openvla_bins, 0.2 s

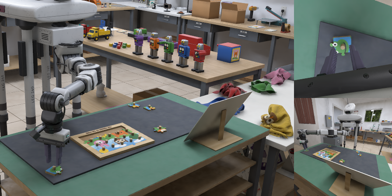R -334 222 1414, -5 94 34, -95 -16 28, 30. Base. Camera 750, 5 -94 -33

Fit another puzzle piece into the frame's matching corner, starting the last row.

128 129 128 128 128 128 70 128 128 128
